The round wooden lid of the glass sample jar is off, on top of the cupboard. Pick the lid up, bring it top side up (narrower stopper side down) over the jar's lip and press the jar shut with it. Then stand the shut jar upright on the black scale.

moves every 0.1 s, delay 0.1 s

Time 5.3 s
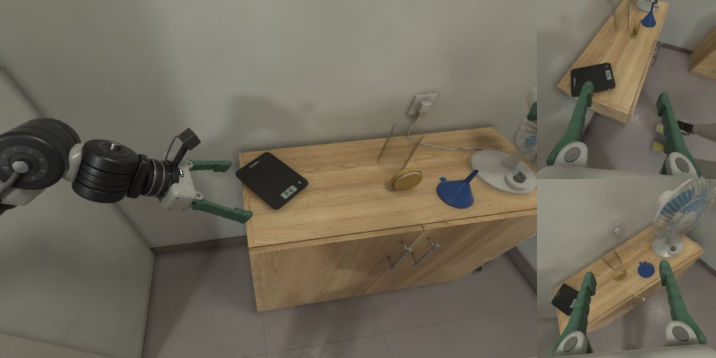C551 R635575344513565575596512473124e666524224 L482617337567565534537510408124e370589275

hold
R498509505498499501500
R494523514495498503500
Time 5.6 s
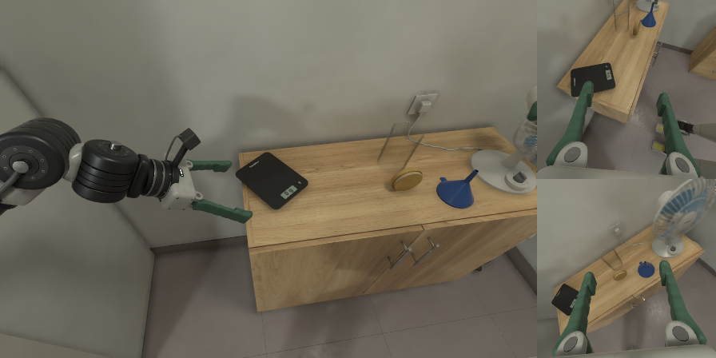C551 R635576344513565575596512473124e666524224 L482617337567565534537510408124e370589275

R491535522492498504500
R490542527491498505500
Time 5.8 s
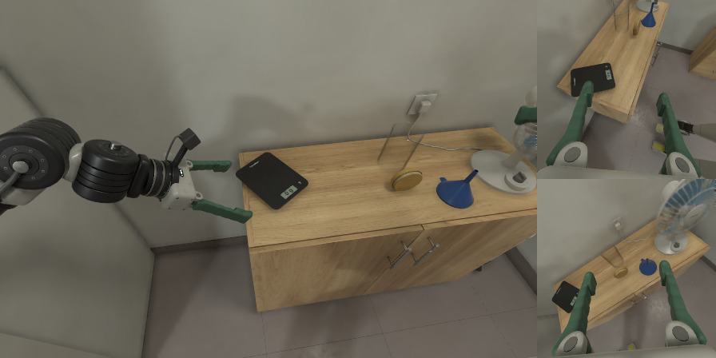C551 R633582348510569572596513474124e666525229 L482617337567565534537510408124e370589275

R487545527490497504500
R485545524489496503500
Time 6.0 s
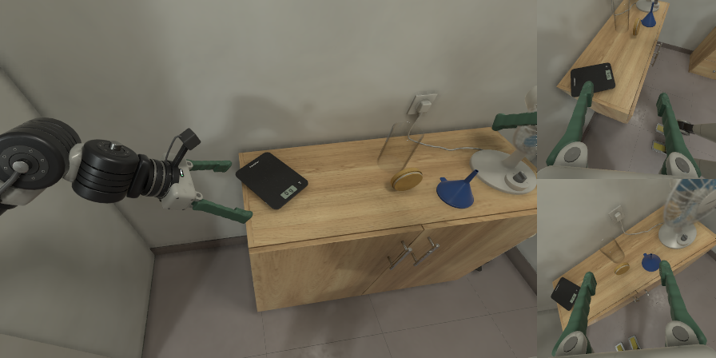C551 R631591353506574567596515475124e667529238 L482617337567566534537510408124e370589274

R483545522489496502500
R482545521490496501500
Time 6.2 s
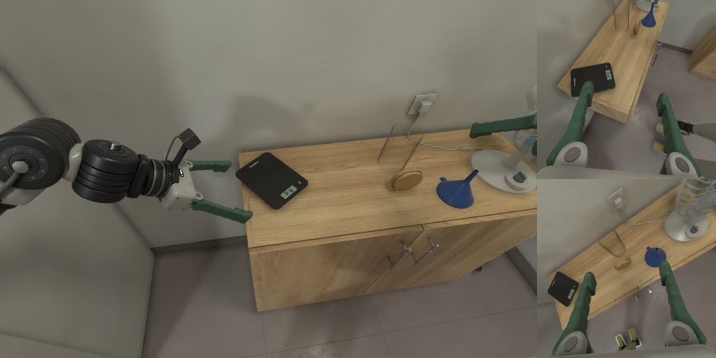C551 R627601359502580560596515477124e666534248 L482617337567566534537510408124e370589275

R481545521489495499500
R480545520489494498500
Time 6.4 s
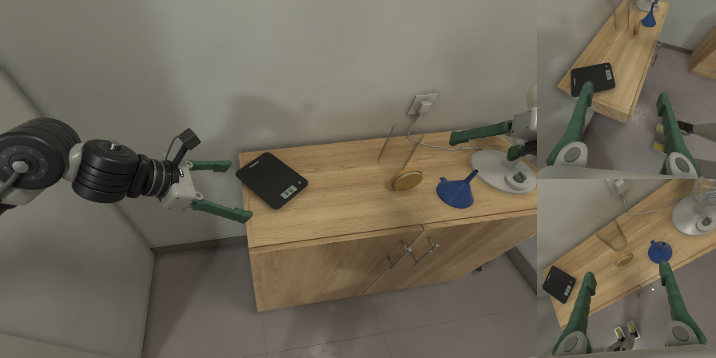C551 R624611363500584554597514479124e664540258 L482617337567566534537510408124e370589275

R479545519489494496500e478527549
R480545518488494494500
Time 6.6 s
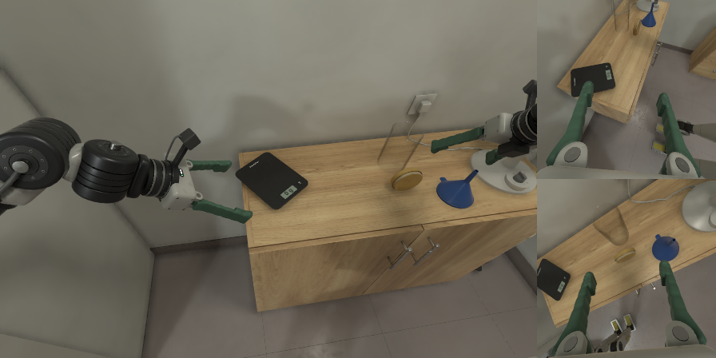C551 R619621368498589546598511483124e661547269 L482617337567566534537510408124e370589275

R481542520489493492500
R482540520489492490500e464517550
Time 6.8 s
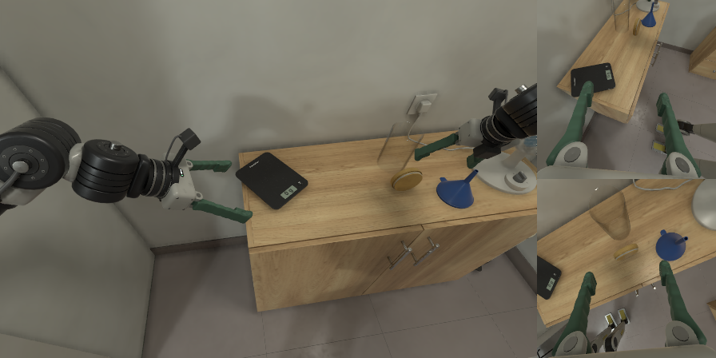C551 R615631372500593538599505487124e655552280 L482617337567566534537510408124e370589275

R486534521490491488500e461505550
R490526522491491486500e459497548
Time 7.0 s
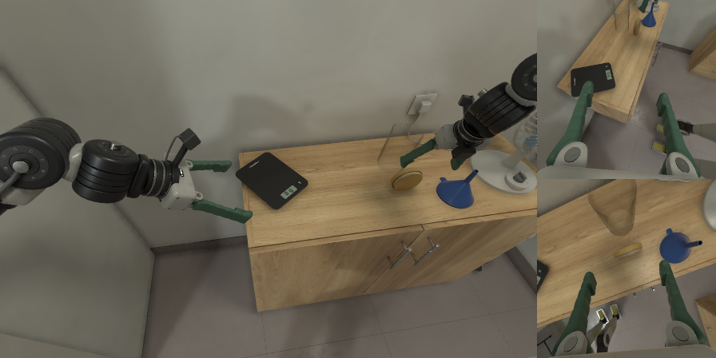C551 R611640376505595530600497494124e647557291 L482617337567566534537510408124e370589275

R495518523493492485500e458494544
R499508525495493484500e457491539
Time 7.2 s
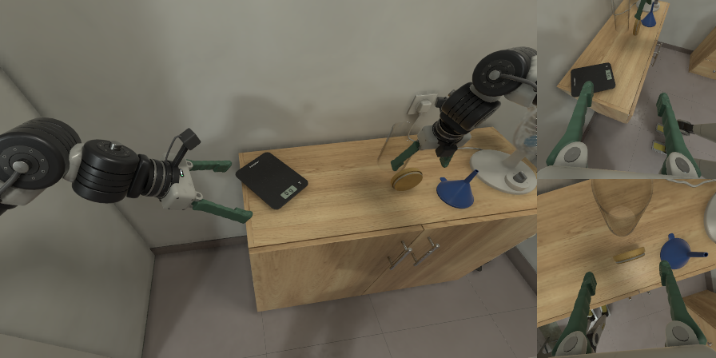C551 R609645381513596524599486501124e638556301 L482617337567566534537510408124e370589274

R501501524497494485500e461489532
R501499519498495488500e468489524
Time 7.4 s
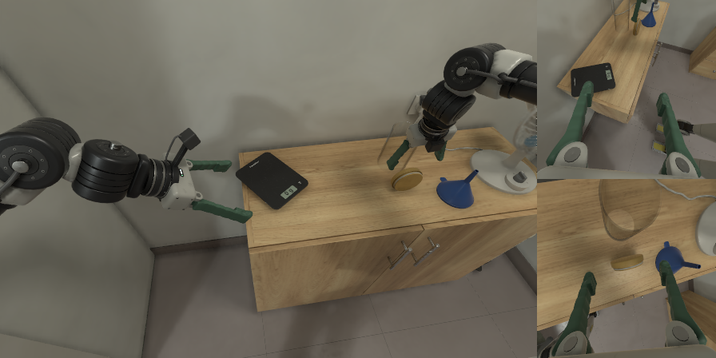C551 R609646387523595521597475507124e629554310 L482617337567565534537510408124e370589275

R502499512499497492500e480493514
Re492496505
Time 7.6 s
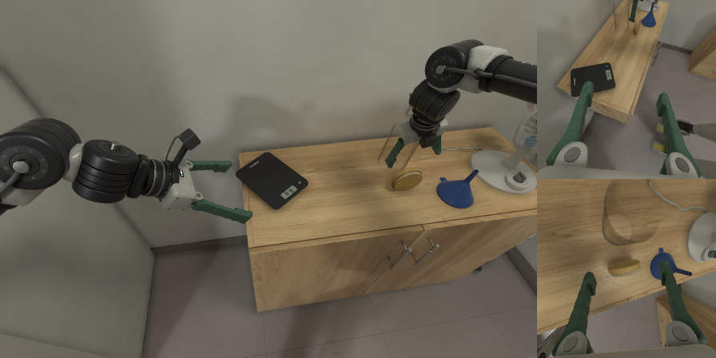C551 R610646390530593521594467511124e622552315 L482617337567565534537510408124e370589274

hold
hold
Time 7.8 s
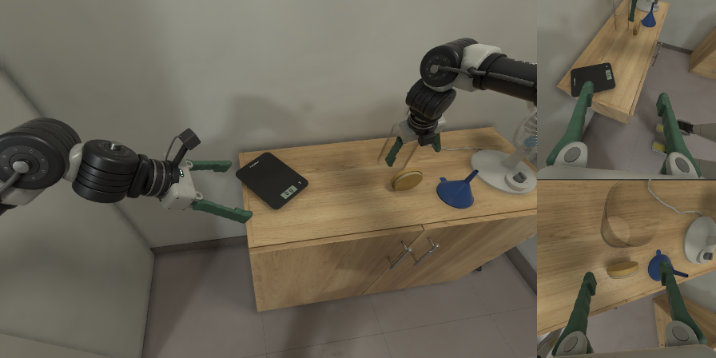C551 R610646391531593521593466511124e620551317 L482617337567565534537510408124e370589275

hold
hold
